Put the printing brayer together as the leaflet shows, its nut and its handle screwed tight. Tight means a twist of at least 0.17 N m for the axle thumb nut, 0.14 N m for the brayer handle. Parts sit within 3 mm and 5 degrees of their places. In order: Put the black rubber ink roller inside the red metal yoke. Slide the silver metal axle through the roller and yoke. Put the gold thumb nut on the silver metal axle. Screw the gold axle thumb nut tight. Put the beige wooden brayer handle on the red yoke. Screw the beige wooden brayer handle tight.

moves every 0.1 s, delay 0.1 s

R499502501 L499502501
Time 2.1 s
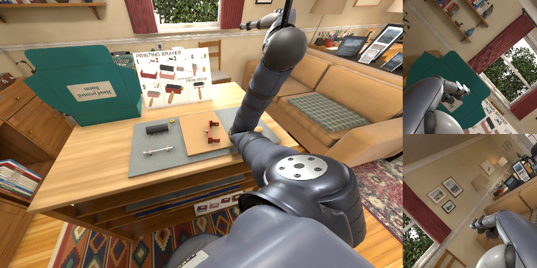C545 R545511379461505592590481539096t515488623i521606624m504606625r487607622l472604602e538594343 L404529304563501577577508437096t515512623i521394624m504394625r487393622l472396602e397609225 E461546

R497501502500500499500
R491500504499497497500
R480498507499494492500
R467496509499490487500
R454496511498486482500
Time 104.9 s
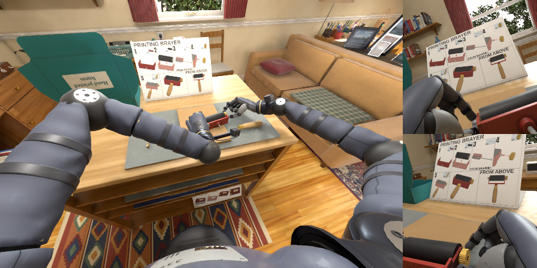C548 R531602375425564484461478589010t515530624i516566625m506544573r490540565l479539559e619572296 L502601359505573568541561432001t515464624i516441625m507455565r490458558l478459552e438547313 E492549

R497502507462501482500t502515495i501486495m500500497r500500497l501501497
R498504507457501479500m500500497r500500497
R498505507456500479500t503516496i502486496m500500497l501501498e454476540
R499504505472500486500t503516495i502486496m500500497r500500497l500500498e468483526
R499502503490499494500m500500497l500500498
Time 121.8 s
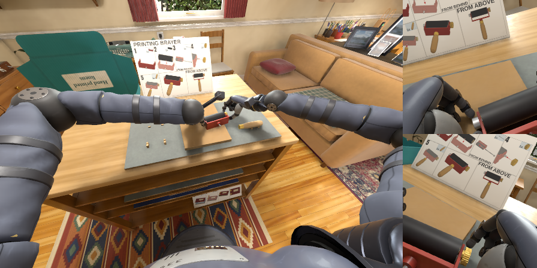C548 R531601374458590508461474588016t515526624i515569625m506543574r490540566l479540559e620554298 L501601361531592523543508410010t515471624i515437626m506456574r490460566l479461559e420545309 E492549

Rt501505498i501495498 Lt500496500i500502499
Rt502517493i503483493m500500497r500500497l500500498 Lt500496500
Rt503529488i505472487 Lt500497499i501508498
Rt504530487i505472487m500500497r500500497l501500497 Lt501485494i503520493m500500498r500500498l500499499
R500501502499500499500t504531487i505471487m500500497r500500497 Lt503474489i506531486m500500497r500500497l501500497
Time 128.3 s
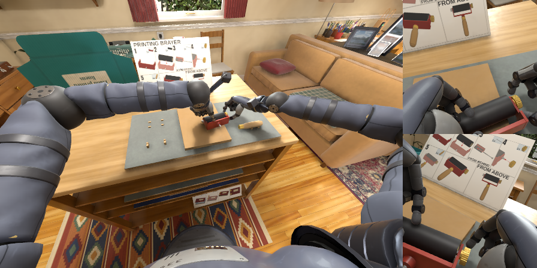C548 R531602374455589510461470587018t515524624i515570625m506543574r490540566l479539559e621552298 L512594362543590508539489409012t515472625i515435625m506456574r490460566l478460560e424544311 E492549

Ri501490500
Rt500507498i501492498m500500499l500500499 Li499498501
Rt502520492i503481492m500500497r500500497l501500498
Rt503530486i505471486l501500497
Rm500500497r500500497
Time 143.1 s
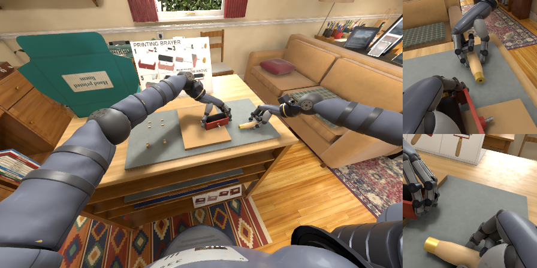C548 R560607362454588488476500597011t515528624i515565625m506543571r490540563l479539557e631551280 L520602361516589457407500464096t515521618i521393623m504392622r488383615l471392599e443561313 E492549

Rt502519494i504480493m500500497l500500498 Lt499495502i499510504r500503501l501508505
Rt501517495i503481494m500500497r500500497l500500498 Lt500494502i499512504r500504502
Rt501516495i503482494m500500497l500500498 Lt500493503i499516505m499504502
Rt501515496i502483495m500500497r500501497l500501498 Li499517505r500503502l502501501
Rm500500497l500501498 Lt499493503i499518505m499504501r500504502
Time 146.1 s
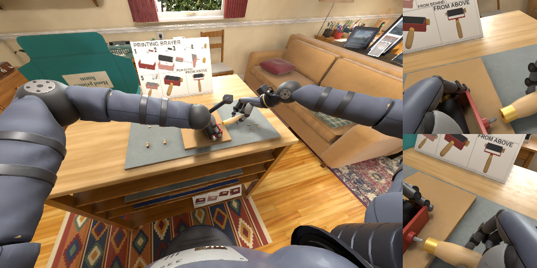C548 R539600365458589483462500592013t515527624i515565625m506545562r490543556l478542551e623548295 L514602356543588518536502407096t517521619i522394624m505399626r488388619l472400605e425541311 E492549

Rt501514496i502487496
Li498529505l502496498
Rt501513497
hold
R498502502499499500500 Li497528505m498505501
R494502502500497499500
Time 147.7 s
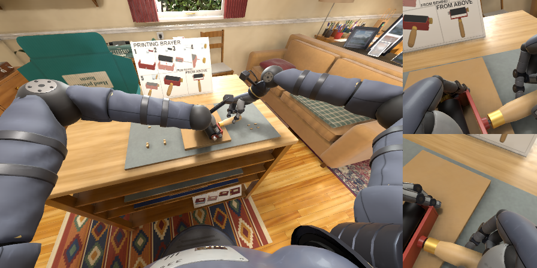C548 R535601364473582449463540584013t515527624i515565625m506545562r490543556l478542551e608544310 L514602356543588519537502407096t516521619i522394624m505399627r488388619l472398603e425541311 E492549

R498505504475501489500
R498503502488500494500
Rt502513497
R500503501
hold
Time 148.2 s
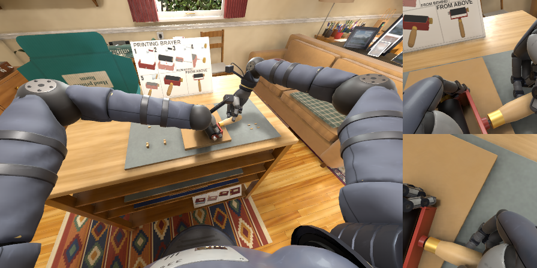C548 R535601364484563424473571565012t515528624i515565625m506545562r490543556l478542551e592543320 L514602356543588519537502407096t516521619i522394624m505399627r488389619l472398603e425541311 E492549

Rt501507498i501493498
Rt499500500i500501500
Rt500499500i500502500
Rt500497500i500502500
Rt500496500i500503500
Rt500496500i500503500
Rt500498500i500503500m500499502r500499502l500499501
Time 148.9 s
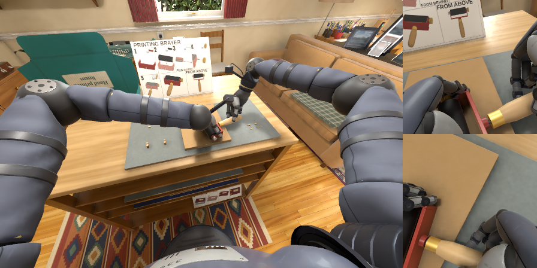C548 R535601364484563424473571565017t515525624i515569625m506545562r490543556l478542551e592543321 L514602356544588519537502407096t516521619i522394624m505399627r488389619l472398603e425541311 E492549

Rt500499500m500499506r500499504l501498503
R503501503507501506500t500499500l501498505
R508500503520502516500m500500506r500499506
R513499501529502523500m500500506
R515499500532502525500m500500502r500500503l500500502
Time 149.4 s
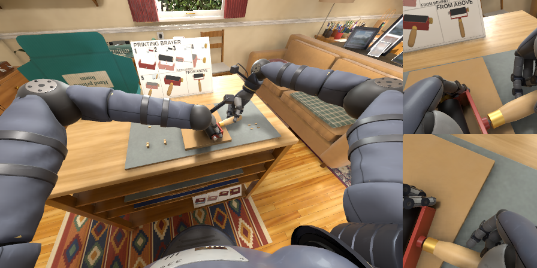C548 R536601365476571434467558574020t515522624i515572625m506544569r490541561l479539555e602544315 L514602356544588519537502407096t517521619i522394624m505399627r488389619l472398603e426541310 E492549

R514500501533502525500m500500502r500500502
R512501501533502526500m500500502r500500502l500500502
R510501501525502520500l500500502
R507502502512502510500r500500502
Rr500499501 Li498527505m499505501l502498499
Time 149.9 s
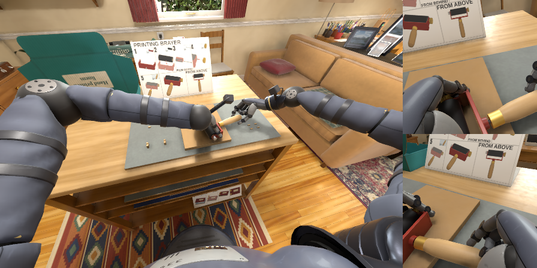C548 R541600366441578479458492590021t515522624i515572626m507543573r490541565l478539558e625556292 L514602356543588519537502407096t517521619i522394624m505399627r488389619l472398603e425541311 E492549

hold
hold
Li498529505r500512504l502497498
hold
R500503502 Li498528505
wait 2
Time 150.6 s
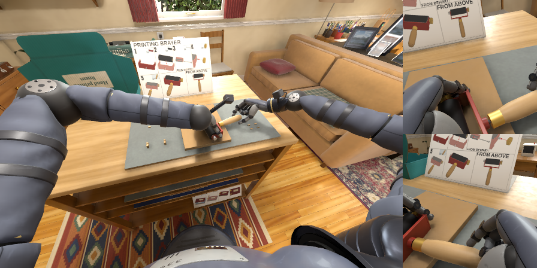C548 R542600366438577482459488590021t515522624i515572626m507543574r490540566l478539559e626557290 L514602356543588519537502407096t517521619i522394624m505399627r488388619l472395602e425541311 E492549

hold
R500503502507499503500t501502500i501496499
R501503501515499507500t501507499i501492498m500500498r500501498l501500499
R501503500518499509500t500501500i500497500m500500501r500501500l501500500
R501503500519499509500t500504500i500496500m500500499r500500499l500500499
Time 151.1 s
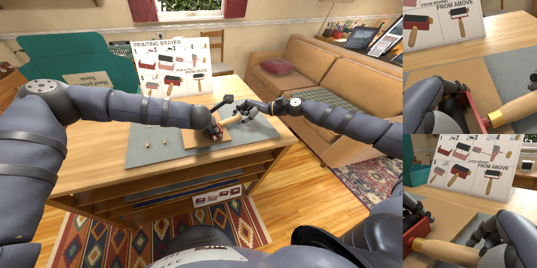C548 R542601366433574492459472587015t515526624i516568624m507543573r490540565l479539559e627559288 L514602356543588519537502407096t517521619i522394624m505399627r488388619l472395602e426541311 E492549

R501503500518499508500t500497501i500503501m500500502r500500501l500500501
R500503501516499507500t500503500i500503500
R500503501514499506500i500496499m500500501
R500503501512499506500t501515496i502483496m500500498r500500498l500500499
R500503501511499505500t502525491i504473491m500500497r500500497l500500497 Lm499504500r501512504l501500500
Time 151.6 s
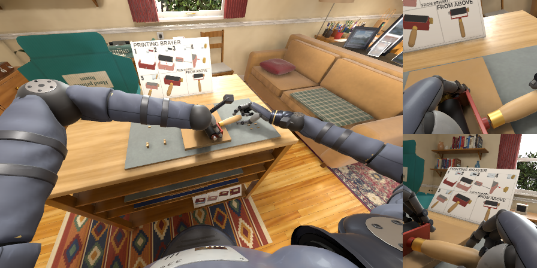C548 R542601366424564512463442573013t515527624i515568625m507543574r490540566l479539559e629571281 L514602356543588519537502407096t517521619i522394624m505399627r488388619l472395602e425541311 E492549

R500503501510500505500t503528489i505472489m500500497l501500497
R500503501509500505500i504472489m500500497r500500497
R499503502500499500500i499472488m500500497r500500497l501501498e500508492
R498501502488499494500t502529489m500500497l500500498e507482502 Lm498504501r500513504l501501500
R498500504480500491500t504528489m500500497r500500497l500500498e510464510
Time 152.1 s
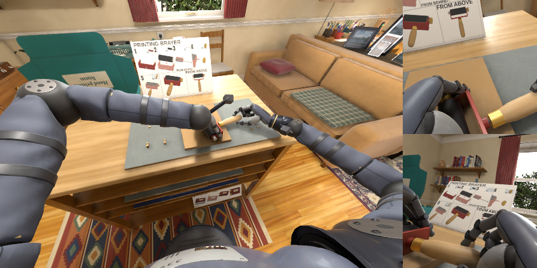C548 R542601366421559517466434567010t514529624i520565625m507543569r490540561l479540555e626584276 L514602356544588519537502407096t517521619i522394624m506399627r489388619l472396602e425541311 E492549

R500500506476501489500t508525491i502476491m500500497l500500498e507462514 L499507501
R500500506475502488500t509522493i503479493m500500497r500501497l500501498e504467513 Li498528505r501513504l501498499
R500500506475502488500t508519494i502482494m500500497l500501498
R500501507470502486500t507517495i502483495l500501498
R499502508462503482500t507515496i502485496m500501498r499501498 Li498527505l501501501
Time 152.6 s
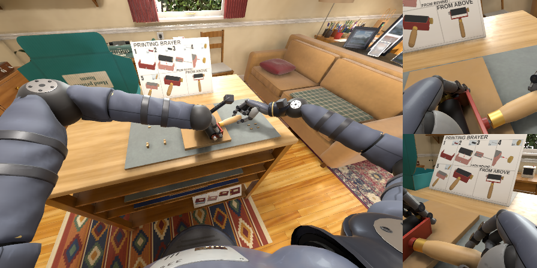C548 R541601366435575487457478588011t514529624i515566625m507543564r490541558l479541552e626570285 L514602356543588519537502407096t517521619i523394624m505399627r489389619l472395601e426541311 E492549

R498503509456504479500t506513496i502486496l500501499
R498504509451503477500m500501499r499501499e458484552 Lt495481504i498528505m499504500r500512504l501503502
R498505508452503478500t504514496r500502499e450482552
R497504506460502481500t503517495i502482494e451484542
R498503504475501487500t502510497i501489497r500501500e467489525 Lr501513504l502503501
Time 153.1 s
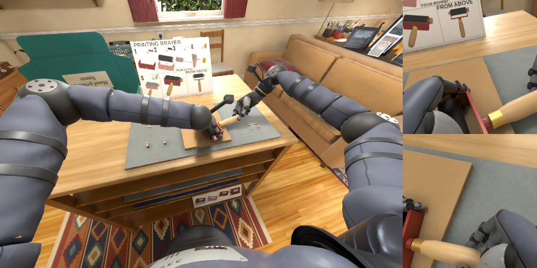C548 R542601367460559430471564571011t517529624i516566625m507545563r490543556l478542551e606562311 L514602356543588519537502407096t517521619i523394624m505399627r488389619l472396603e426541311 E492549

R500502502497499498500t500502500i500498500r500499500e502494499
R501502500518498508500t500499500i500501500 Li498527505l502500500
R502500498535498516500t500498500i500503500 Ll501498498
R503499497545498521500t500498500
R502499495550498524500 Li498526505l502503501
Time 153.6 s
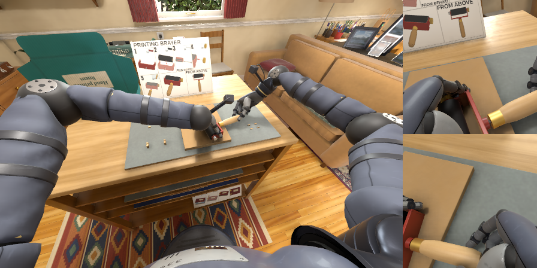C548 R542601367456569443464544582015t517526624i515568625m507545563r490542556l478542551e608562310 L514602356543588519537502407096t517521619i523394624m506400627r489389620l472397603e426541311 E492549

R501500495548498523500e545509439 Ll502504502
R502500496538498518500
R502501498529499514500t499499500m500499505r500499504l500498504 Li497527505l501500500
R500503499525500512500m500499506
R500504499524500512500t498502500i500497500m499499511r500498509l501498508
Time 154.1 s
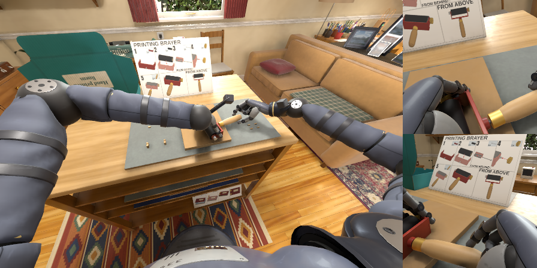C548 R542600366432573495459467585016t516525624i515569625m507544565r490541558l478541553e627568285 L514602356543588519537502407096t517521619i523394624m506400627r489389620l472400605e426541311 E492549

R501504500524499512500t499503500i500496500r500499507
R501504501524499511500i500496500
R501504501517500508500m500501501
R501502502500501501500t501513497i502486496m500501498r500500498l500500498e502501493 Lt494481505l503501500
R499500504485501494500t502523492i504475491m500500497r500500497e509473506
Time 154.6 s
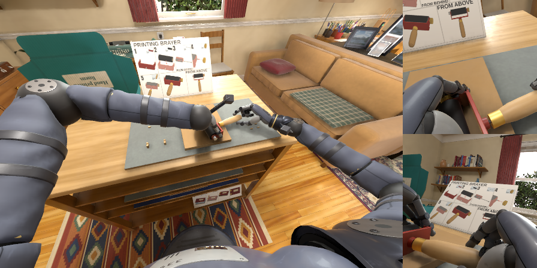C548 R542601366420558518466433566013t515527624i515568626m506543574r490540566l479539560e625586275 L514602356543588519537502407096t517521619i522394624m506400627r489389620l472400605e425541311 E492549

R498500505477501490500t502524491i504475490m500500497l501500497e510463512
R499500505475501489500i503476491m500500497r500500497l501501497e506465515 Lt494480505i498528505l502498499
R499500505474501488500t502523492m500500497r500500497e501472516 Li498526505
R499501506470502487500t503522493i504478492m500500497l500500498e495477521
R499501507462503483500t503521493i504479493m500500497r500500497l500500498 Lt495480505i498526505l502501500
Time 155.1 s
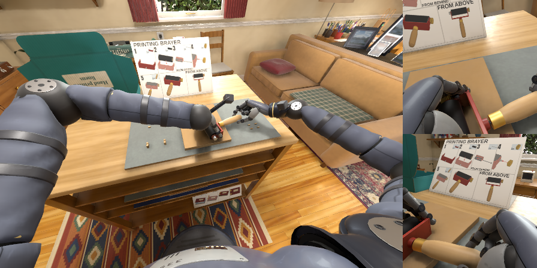C548 R541601366434574490458475587011t515529624i515565625m506544569r490540561l479540555e626572284 L514602356543588519537502407096t516523618i523395624m506400627r489390620l472400605e426541311 E492549

R499502509456503479500t502519494i503481494m500500497l500500498
R498503509452503477500t502517495i502482495m500500497r500501497l500501498 Ll502499500
R498504508451502477500i502483495m500500497l500501498 Ll502495497
R499504507458502480500t501516495i502484495e450481546
R499504505470501486500t501511497i501489497e463482529 Ll502502501
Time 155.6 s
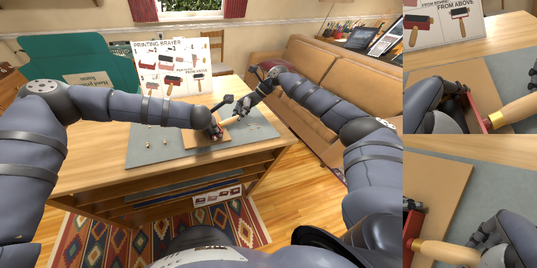C548 R542601367460560431470562572011t515529624i516566625m506544564r490541557l478541552e607565310 L514602356543588519537502407096t516523618i523394624m506400627r489390620l473399604e426541311 E492549

R500501503493500496500t500503499i500497499m500500501l500500501e495492505
R502501501514499506500t500499500i500501500r500500501
R503500499532498515500t500498500i500502500 Lt495480505l502500500
R503499497544497521500t499497500i500503500
R502499495550497523500
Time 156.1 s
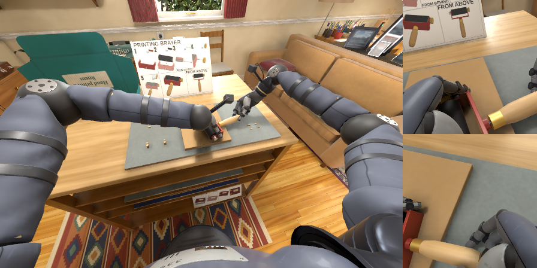C548 R542601367456568441465548581015t516526624i515568625m506544565r490541558l478541553e607563311 L514602356543588519537502407096t517523618i523395624m506400627r489390620l472400605e426541311 E492549

R501500494550498523500t500498500e549509435
R501500495541498520500m500500504r500500502l501499502e534505448
R501501497531499515500m500500506r500499504l501498503
R501502499527499513500m500500506l500499502
R500503499526499513500t500502501i500497500m500500506r500500506l500499505
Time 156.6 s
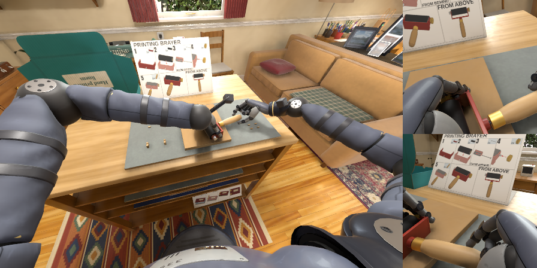C548 R542600366432573495458468585018t515524624i515570625m506543570r490540561l479539555e627570285 L514601356543588519537502407096t517523618i523394624m506400627r489390620l472400605e425541311 E492549

R500504499525499512500t500504501i500495500
R500504500525499512500i500495500
R502503501516500508500t500503499i500497499
R502502502498501500500t500509497i501491497m500500498r500500498l500501499e503500492
R499500504484501493500t501514496i502486496m500500497r500500497l501500497e510473506
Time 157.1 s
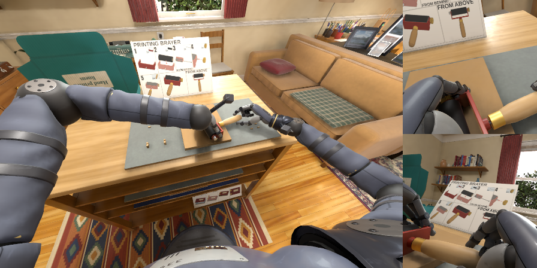C548 R542601366421558518466433566013t516527624i515567625m506543574r490540566l479539559e625587275 L514601356543588519537502407096t517523618i523395624m506400627r489390620l472400605e425541311 E492549

R498499505477501489500t501517495i502482495m500500497l501500497e510462514
R498499505474502488500t503523492i504477492m500500497r500500497l501501497e506464516 Lt496480505i497526505r500512503l503500500
R499500505472502488500m500500497r500500497l501500497
R499501506466502485500m500500497l500500498
R498502507458503481500t502521493i502479492m500500497r499500497l500500498
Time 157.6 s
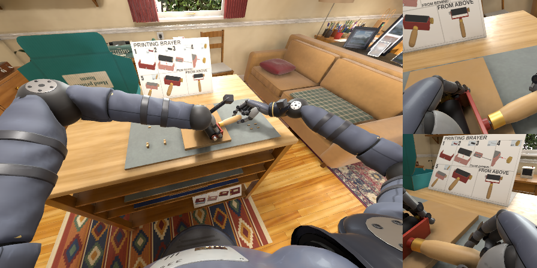C548 R542601366435575487458478588011t516529624i517565625m506543569r491540561l479540555e626574284 L514602356543588519537502407096t517523618i523395624m506400627r489390620l473400605e425541311 E492549

R497502509452503478500t501520494i501480493m500500497l500500498
R497503509450502476500t501519494m500500497r500501497l500501498
R498504508454502478500t502518494i502482494m500500497r500501498l500501498e450480551
R499505506461502482500t502517495i502484495r500501498e454480539
R500503504479501490500t501509498i501492498r499500500
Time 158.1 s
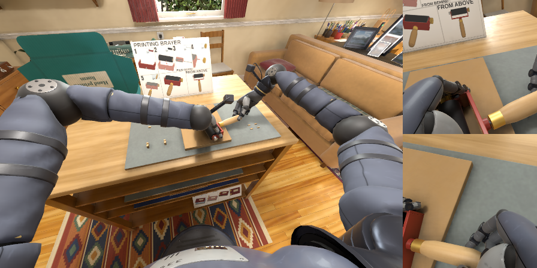C548 R542601367461558428472566569011t515528624i516565625m506543565r490541557l479540552e604566312 L514602356543588519537502407096t517523618i523395624m506400627r489390620l473400605e426541311 E492549

R500501502501499500500t499500500i500499500m500500502r500499501l500499501
R502500500522498510500t500499500i500501500m500500502
R503499498538498517500t500497500i500502500
R503499496547498522500t500497500i500503500
R502499495551497524500e556510434
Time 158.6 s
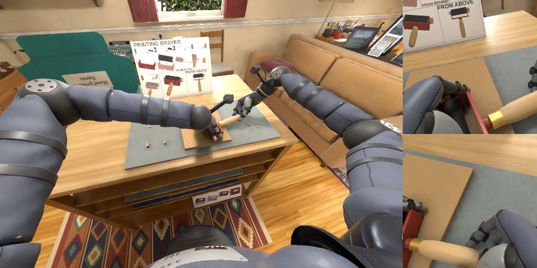C548 R542601367454571446464540584015t515526624i515568625m506543566r490540558l478540553e609566308 L514602356543588519537502407096t517523618i523395624m506400627r489390620l472400605e426541311 E492549

R501499496542498520500t500498500i500501500m500500501r500500501l501500501e541504444
R501500498522500510500m500500504r500500502l501500503
Rm500500506r500501505l500499503
Ri500501500m500500506l500499503
R499502502500500501500m500499503r500500504l500499502
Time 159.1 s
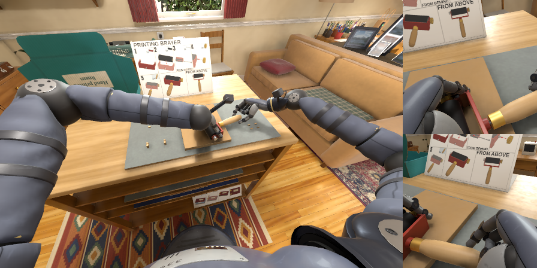C548 R542600366439577481458489590018t515523624i515570625m506543571r490540562l479539556e625570289 L514601356543588519537502407096t517523618i523395624m506400627r489390620l472400605e426541311 E492549

R500502502m500500502l501500502
Rr500500502 Lt495480505r500511503l503499499
R500502501505499503500m500501501r500500502l500500502
R500503500515498508500
R501503499523498511500l500500501 Ll503497498
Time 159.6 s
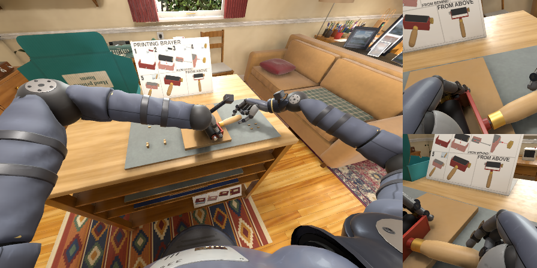C548 R542600366436575486458481589019t515523624i515571625m507543574r490540566l479538559e625570288 L514601356543588519537502407096t517523618i523395624m506400627r489390620l473401605e426541311 E492549

R501504498526498512500l500501501
R500504499527498513500t500504500i500495500
R500505500528499514500
R501505501519500509500t500504500i500495500
R501503503499501500500i500496499e502502493
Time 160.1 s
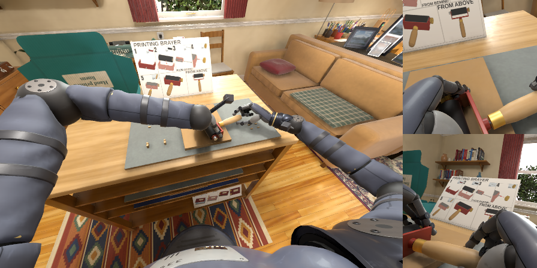C548 R542601366420558517465434567014t515526624i515568626m507543574r490540566l478539560e625586276 L514601356543588519537502407096t517523618i523395624m506400627r489390620l473400605e425541311 E492549

R499500504483500493500t501514496i502485495m500500498r500500498l501500498e511471508
R498499505476501489500t502524492i504476491m500500497r500500497e512458515
R499500505473501488500t503525491m500500497l501500497
R499500505472502487500i503477492m500500497r500500497
R499501506466502484500m500500497r500500497l500500497
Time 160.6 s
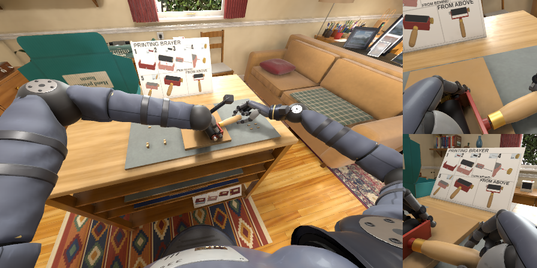C548 R542601366431572494458467584011t515528624i517565625m507544571r490540563l479539557e626577282 L514602356543588519537502407096t517523618i522394624m506400627r489390620l473400605e426541311 E492549

R498502508459502481500t502523492i502478492m500500497
R498503509454503478500t502521493i503478492m500500497r500500497l500500498
R498504509451503476500t502518494i503481494m500500497l500501498
R498504508453502477500t502516495i503483495m500500497r500500497l500501498e448482552
R499504507461501481500t502514496i502485496m500500497r499501498l500501498e452480540
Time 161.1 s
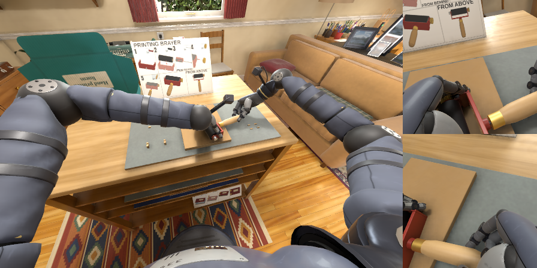C548 R541601367457565437466553578011t515529624i515566625m507544566r491540559l479540554e610569307 L514602356543588519537502407096t517523618i523395624m506400627r489390620l473400604e426541311 E492549

R500503504479500490500t501508498i501492498m500500499r500500499l500500499e476486518
R501501502502499500500t499500500i499500500m500500502r500500501l500499501e509498495
R502500500522499510500t500499500i500501500e540505473
R503499498538498518500t500498500i500502500
R503499496547497522500t500497500i501503500r500500501
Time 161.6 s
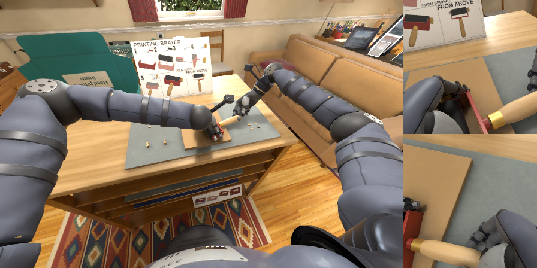C548 R542601367459563434467557575014t515527624i515568625m507544566r490540559l478540553e602565314 L514602356543588519537502407096t517523618i523395624m506400627r489390620l473400604e426541311 E492549

R502499495550497524500i500502500
R501499495547498523500t500498500m500500501r500500501l500500501
R501500496538499519500m500500504r500500503l500500502
R501502497531499516500t500499500m500500506r500500504l501499503
R500503499529499514500t500501500i500499500m499500507r500500506l501500505
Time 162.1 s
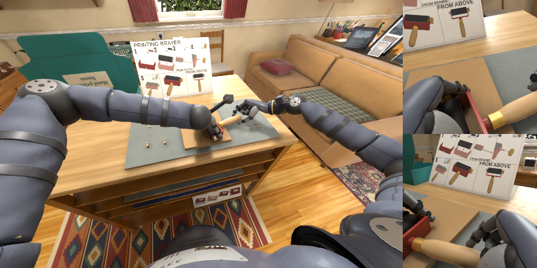C548 R542600366433574491457472586018t515524624i515570625m507544569r491540561l478539555e625573286 L514602356543588519537502407096t517523618i523395624m506400627r488390620l473400604e425541311 E492549

R501504500528499514500t500504500i500495500
R500504500528499514500
R502504501517500509500t500504500l500500501
R501502503498501499500t500504499i500495499
R499499504483501492500t501513496i502485495m500500497r500500497l500500498e515465508
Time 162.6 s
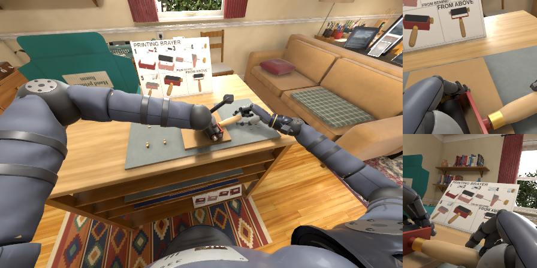C548 R542601366420558516465434566014t515527624i515567626m506543574r491540566l479539560e623591274 L514602356543588519537502407096t517523618i523395624m506400627r488390620l473400604e425541311 E492549

R498499505475501489500t502522493i504477492e513458515
R499500505472502488500m500500497l501500497e507461518
R499500505471502486500t503523493i503478492m500500497r500500497l501500497
R499501506465502483500m500500497
R498502508457502480500t503521493i502480493m500500497r499500497l500500498
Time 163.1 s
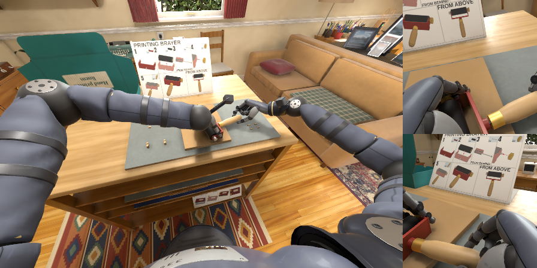C548 R541601366436575484457482588011t515528624i516565625m506544570r491540562l479539556e625575285 L514602356544588519537502407096t516523618i523395624m506400627r488390620l473400604e425541311 E492549

R498503509452503477500t502519494i502481494m500500497r499500497l500500498
R498504509450503476500t502517495i502483495m500500497l500500498
R498504507455502478500t502515495i502485495m500500497r500501497l500501498e451478548
R499504506464501483500t502513496i502487496l500500498e456479536
R500502504484500492500t501506499i501494499m501500500r500500499l501500500
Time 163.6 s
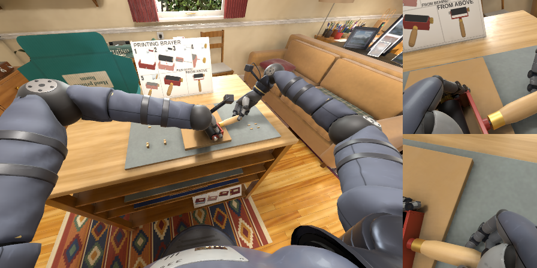C548 R542601367462556426472569567011t515528624i516565625m506544565r490540558l479540553e602566313 L514602356543588519537501407096t517523618i523395624m506400627r488390620l473400604e426541311 E492549

R501500502506499502500t499500500i499500500m500500502r500499502l500499501
R503500499526499512500t500499500i500502500
R503500498540498519500t500497500i500502500r500500501l500500501
R503499496548498523500t500497500i500502500
R502499495551497524500
